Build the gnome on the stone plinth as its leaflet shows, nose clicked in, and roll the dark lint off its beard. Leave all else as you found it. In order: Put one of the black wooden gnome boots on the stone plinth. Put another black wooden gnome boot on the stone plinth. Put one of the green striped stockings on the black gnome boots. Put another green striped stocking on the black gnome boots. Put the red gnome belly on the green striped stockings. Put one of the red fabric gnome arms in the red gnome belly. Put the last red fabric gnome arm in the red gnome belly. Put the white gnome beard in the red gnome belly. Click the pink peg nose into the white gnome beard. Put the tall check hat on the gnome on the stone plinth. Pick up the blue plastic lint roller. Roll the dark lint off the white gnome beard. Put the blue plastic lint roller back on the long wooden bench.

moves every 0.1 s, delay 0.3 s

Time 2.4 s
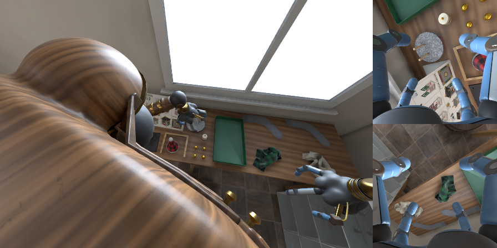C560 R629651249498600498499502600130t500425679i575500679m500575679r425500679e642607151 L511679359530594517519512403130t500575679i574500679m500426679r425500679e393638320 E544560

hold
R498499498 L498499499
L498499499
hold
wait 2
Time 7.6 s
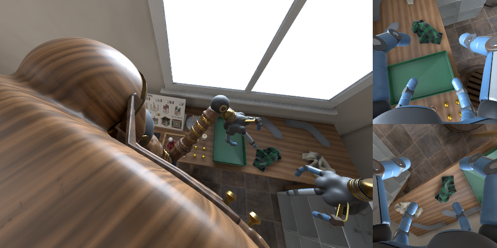C560 R629651249497600498499502600130t500425679i575500679m500575679r425500679e641607151 L584656319566572478515459410130t500575679i574500679m500426679r425500679e472672288 E544560

L509472505506510495500e515492532
L506475505507509496500e512491533
L503478505508509497500e509490534
L500480505508510498500e506489535
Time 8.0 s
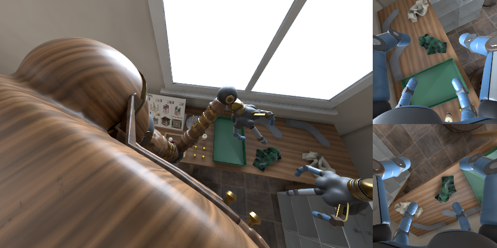C560 R629651249497600498499502600130t500425679i575500679m500575679r425500679e641607151 L591641320570567475499467406130t500575679i574500679m500426679r425500679e481670300 E544560

L498480502508512497500e504487537
L497480497508516497500e502485538
L495480492508519496500e500483540
L493480488508520496500e498482539
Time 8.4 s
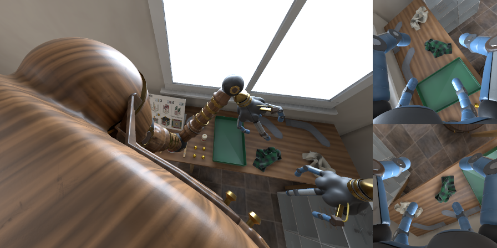C560 R629651249497600498499502600130t500425679i575500679m500575679r425500679e641607150 L593631322568568473481480404130t500575679i574500679m500426679r425500679e486664319 E544560

L491482485507519497500e498481538
L490484485506519497500e497480536
L488487487506518498500e496479535
L486490489505516500500e495478534
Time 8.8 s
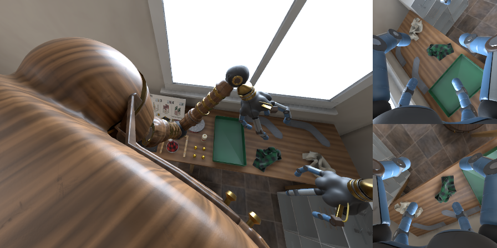C560 R629651249497600498499502600130t500425679i575500679m500575679r425500679e641607150 L591622318563569463455494411130t500575679i574500679m500426679r425500679e485656335 E544560

L485492490504515501500e494477532
L484495491504515501500e492477530
L482497493504514502500e491477529
L482499495504512503500e491476528
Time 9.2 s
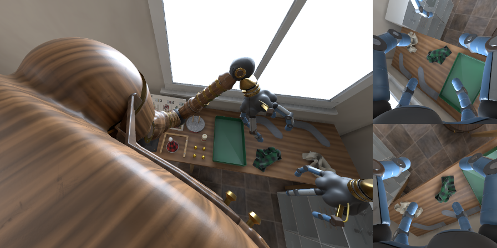C560 R629651249497600498499502600130t500425679i575500679m500575679r425500679e641607150 L587618312555571456436502423130t500575679i574500679m500426679r425500679e484650346 E544560

L482501497504511504500e490476526
L482503499504509505500e490476524
L483504502504507505500e489476523
L484505505504505506500e489476522
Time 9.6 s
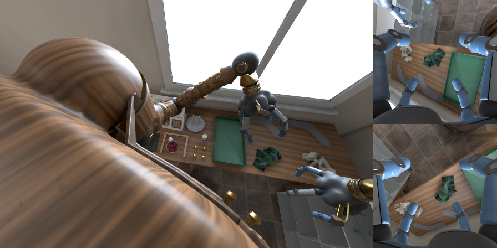C560 R629651248497600498499502600130t500425679i575500679m500575679r425500679e641607150 L580617309543576451421505438130t500575679i574500679m500426679r425500679e480640359 E544560

L485506507504503506500e490476520
L485506508504502506500e490476519
L485507510504501506500e490476516
L486507510504501507500e490476516
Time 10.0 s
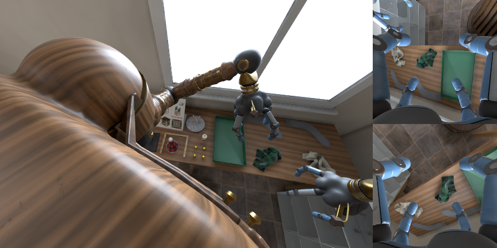C560 R629651248497600498499502600130t500425679i575500679m500575679r425500679e641607150 L572620310532582453415503447130t500575679i574500679m500426679r425500679e475629369 E544560

L486507510505501507500e491478515
L485507511505500506500e491478513
L485506510504500506500e490479512
L486506510504500506500e491479511
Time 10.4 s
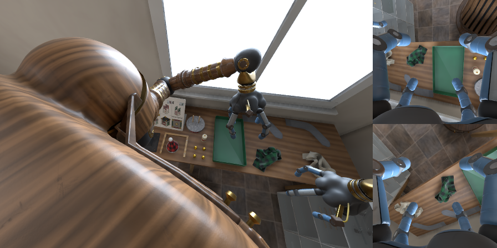C560 R629651248497600498499502600130t500425679i575500679m500575679r425500679e641607150 L566624315522588458414497449130t500575679i574500679m500426679r425500679e469616378 E544560

L486506510504500506500e491480510
L486506510503499506500e491481509
L486505509503499505500e491482508
L487505509503500505500e491483508
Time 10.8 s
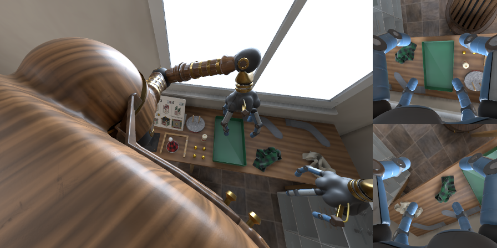C560 R629651248497600498499502600130t500425679i575500679m500575679r425500679e641607150 L560627319515592464414493449130t500575679i574500679m500426679r425500679e465610382 E544560

L487504509503500505500e492484507
L488504508502499505500e495485505
L488504507502499504500e494487504
L489503507502499504500e495488504
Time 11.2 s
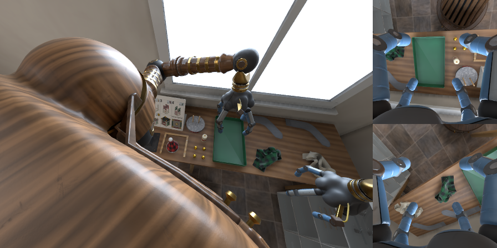C560 R629651248497600498499502600130t500425679i575500679m500575679r425500679e641607150 L555630323507595468416489448130t500575679i574500679m500426679r425500679e461602385 E544560

L490502506502499503500e495488504
L491502505502499503500e497489503
L491502505501499503500e497491502
L492502504501500503500e498492502
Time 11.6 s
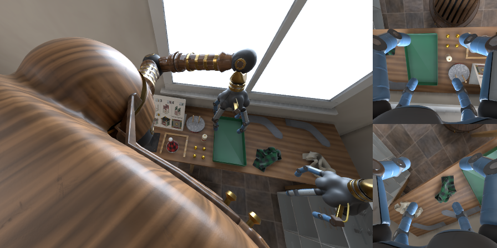C560 R629651248497600498499502600130t500425679i575500679m500575679r425500679e641607150 L550632327502596471417485446130t500575679i574500679m500426679r425500679e458596387 E544560

L493502503501500502500e498493502
L494501503501499501500e498494501
L495500502501499501500e499496501
L497500501e500496501
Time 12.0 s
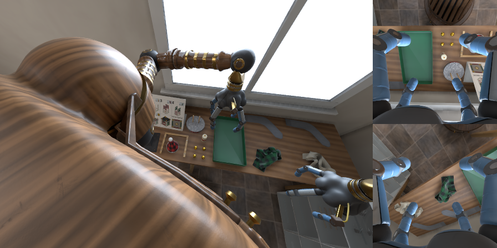C560 R629651248497600498499502600130t500425679i575500679m500575679r425500679e641607150 L546633330497596473418483445130t500575679i574500679m500426679r425500679e456592388 E544560

L498500500e501499500
hold
hold
B500500501
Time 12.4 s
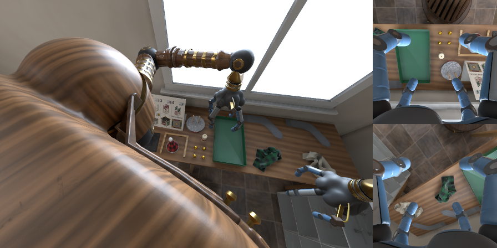C560 R629651248497600498499502600130t500425679i575500679m500575679r425500679e641607150 L545633331496597474419482444130t500575679i574500679m500426679r425500679e454589389 E544560

B499503507
B496507518
L497500501500500500500 B493512532
B491517544
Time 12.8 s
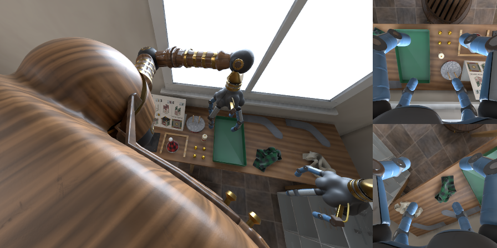C560 R629651248497600498499502600130t500425679i575500679m500575679r425500679e641607149 L545634331496597474419482444130t500575679i574500679m500426679r425500679e454589389 E544560

B488521554
L496499501 B486524563
B485526569
B484527573
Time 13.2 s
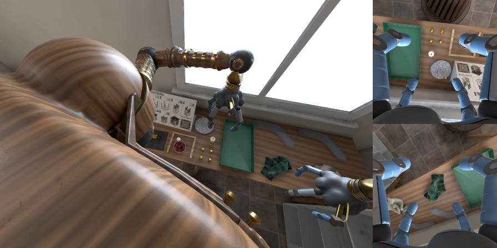C560 R628651249497600498499502600130t500425679i575500679m500575679r425500679e639607147 L544634331495597475419482444130t500575679i574500679m500426679r425500679e457589390 E544560

B484527574
B484526572
B485525568
B487523562
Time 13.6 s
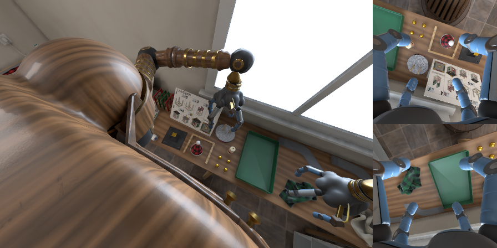C561 R629651248497600498499502600130t500425679i575500679m500575679r425500679e640607144 L544633331496597474419482444130t500575679i574500679m500426679r425500679e461589389 E544560

B489520553
B491516542
B494511530
B497506517
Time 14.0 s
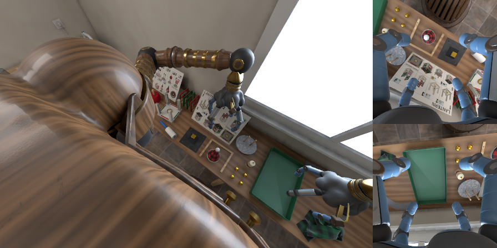C561 R629651248498600497499503600130t500425679i575500679m500575679r425500679e641607146 L545633331496597474419482444130t500575679i574500679m500426679r425500679e459589389 E544560

B499503506
B500507500
B501515499
B501525499
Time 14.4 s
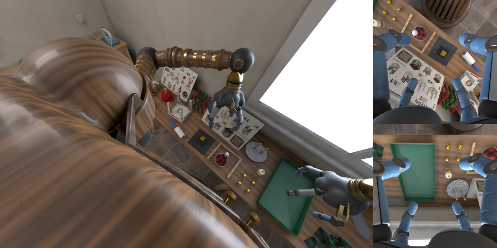C561 R629651248498600497499503600130t500425679i575500679m500575679r425500679e642607149 L545633331496597474419482444130t500575679i574500679m500426679r425500679e456589388 E544560

B501533500
B501541500
B501548500
B502553500
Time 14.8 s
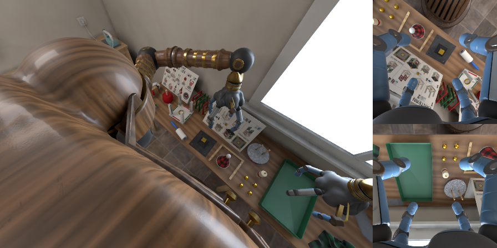C560 R628651249497600498499502600130t500425679i575500679m500575679r425500679e640607150 L544633332495597475419482444130t500575679i574500679m500426679r425500679e453589389 E544560

B502557500
B502560500
B502563500
B502565500
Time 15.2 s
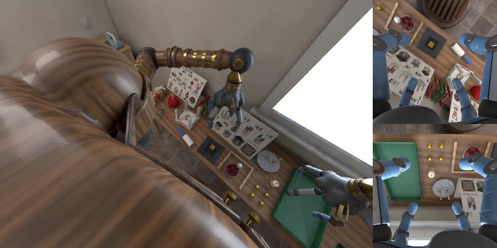C560 R629651249497600498499502600130t500425679i575500679m500575679r425500679e643607148 L545633331496597475419482444130t500575679i574500679m500426679r425500679e456589387 E544560

B502566500
B502565500
B502562500
B502558500
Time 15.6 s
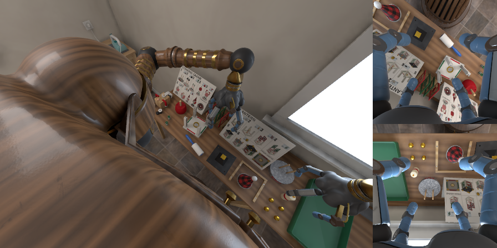C560 R629651248497600498499502600130t500425679i575500679m500575679r425500679e643607147 L544633331496597475419482444130t500575679i574500679m500426679r425500679e457589386 E544560

B502554500
B501549500
B501542500
B501534500
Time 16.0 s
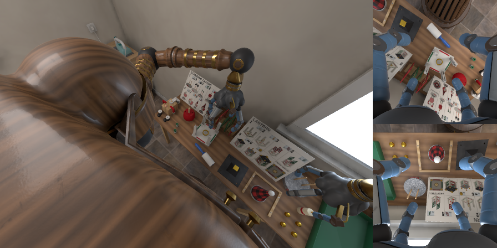C561 R629651248498600497499503600130t500425679i575500679m500575679r425500679e644607147 L545634331496597474419482444130t500575679i574500679m500426679r425500679e457589386 E544560

B501527500
B500519500
B500510500
hold
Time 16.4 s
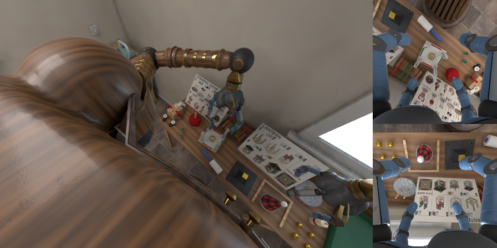C561 R629651248498600497499503600130t500425679i575500679m500575679r425500679e643607148 L545634331496597474419482444130t500575679i574500679m500426679r425500679e456589387 E544560

hold
hold
hold
hold
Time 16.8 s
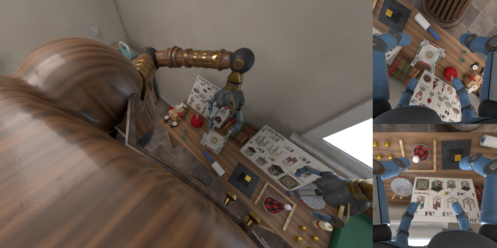C561 R629651248498600497499503600130t500425679i575500679m500575679r425500679e641607149 L545633331496597474419482444130t500575679i574500679m500426679r425500679e455589388 E544560

hold
E492499
E469498
E436496
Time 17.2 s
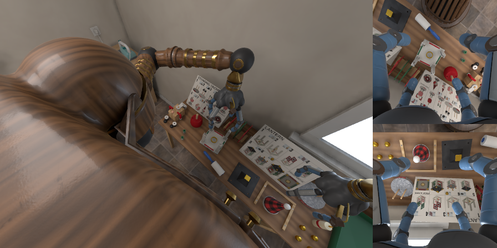C560 R629651248497600498499502600130t500425679i575500679m500575679r425500679e641607150 L545633331496597475419482444130t500575679i574500679m500426679r425500679e454589389 E544560

E404493
E384492
E380492
E393493
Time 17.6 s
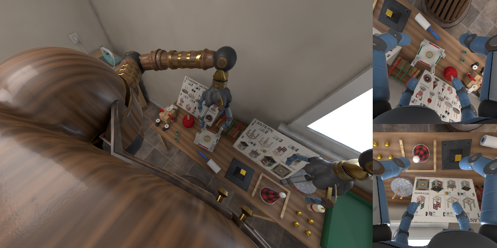C560 R624651269498600497482502598130t500425679i575500679m500575679r425500679e652607174 L528634337500597474430482431130t500575679i574500679m500426679r425500679e429589379 E534559

E422494
hold
hold
hold
